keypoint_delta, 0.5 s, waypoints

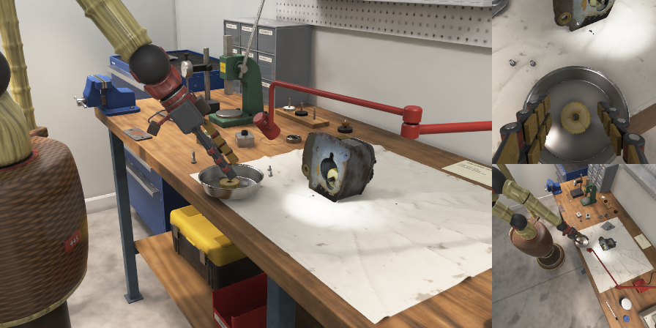R -43 396 987, 56 83 5, 10 -1 -99, 62. Camera 464, 0 37 93, 100 0 0

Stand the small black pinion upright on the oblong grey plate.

R499479524495505481493505525
